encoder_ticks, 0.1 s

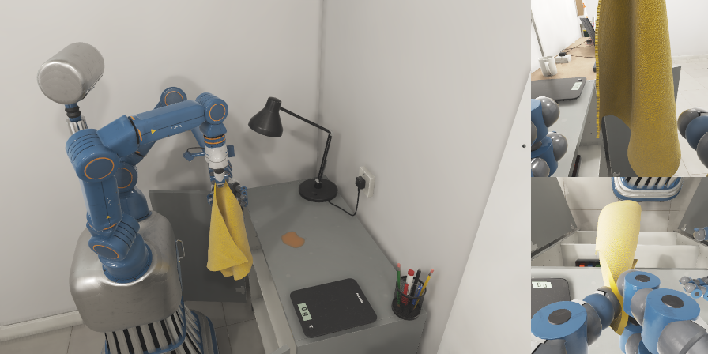R joints 27 0 47 96 -19 91 -67, 354 -180 1162, 0 0 -100, 4 100 0, 0, tips 0 -9 117, 15 8 119, -17 7 119. L joints 4 37 0 123 75 69 -68, 391 -26 968, -3 -100 -8, -100 3 0, 82, tips 0 53 116, 15 -51 117, -15 -51 117. Torso joints 90. Camera 273 -1136 1760, 19 82 -53, 97 -24 -4
2354,2046,2580,3143,1834,3082,1288,0,0,-9,117,15,8,119,-17,7,119,2098,2466,2049,3446,2901,2836,1280,82,0,53,116,15,-51,117,-15,-51,117,90

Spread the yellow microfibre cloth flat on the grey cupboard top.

2354,2045,2580,3143,1834,3082,1288,0,0,2,109,15,0,116,-15,0,116,2098,2465,2049,3446,2901,2836,1279,82,0,53,116,15,-51,117,-15,-51,117,90
